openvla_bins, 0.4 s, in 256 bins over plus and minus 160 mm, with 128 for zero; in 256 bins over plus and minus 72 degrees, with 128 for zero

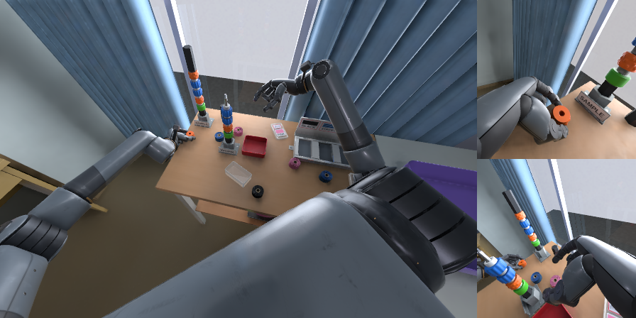R 90 -212 609, -69 66 32, -39 -70 60, 33, tips 17 12 123, 27 80 125, 6 44 75, -13 40 66. L -234 -111 752, 55 -10 83, 76 47 -45, 20, tips 16 -20 124, 26 -69 125, 6 -44 71, -13 -40 64. Base. Head -27 56. Camera 579, 0 -56 -83

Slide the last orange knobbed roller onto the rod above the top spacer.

128 128 128 128 128 128 87 128 128 128 128 128 128 128 128 128 128 128 128 132 115 111 128 129 129 14 128 128 128 128 128 128 128 128 125 128 128 125 128 128 128 128 128
